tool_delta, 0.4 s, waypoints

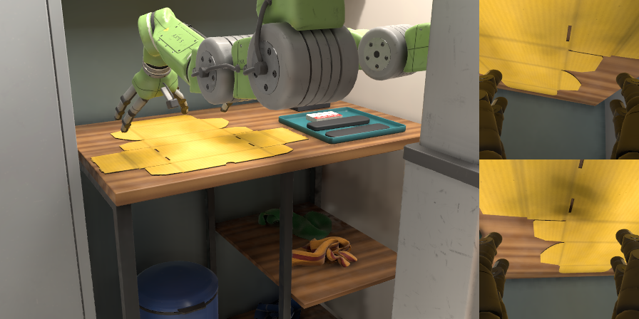R 12 289 1334, -31 89 33, -81 -6 -59, 126, tips 18 -74 147, 18 74 147, -18 74 147, -18 -74 147. L -204 291 1225, -20 77 60, -86 15 -49, 126, tips 18 74 147, 18 -74 147, -18 -74 147, -18 74 146. Base. Camera 1183, 0 32 95, 100 1 0

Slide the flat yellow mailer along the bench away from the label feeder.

R480489522493511513500t500500500i500500500m500500500r500500500 L485508523507538509500i500500500r500500500 B500500500
